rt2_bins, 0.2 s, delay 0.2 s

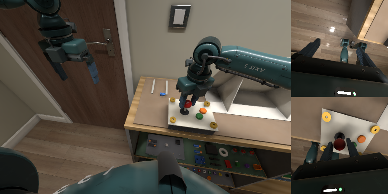R 439 -102 107, 0 0 -100, 44 -90 0, 41. L 394 288 217, 0 0 -100, 0 -100 0, 110. Base. Camera 110 13 438, 71 12 -69, 16 -99 0

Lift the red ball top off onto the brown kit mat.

0 128 128 128 128 128 46 160 128 128 128 128 128 128 0 128 128 128
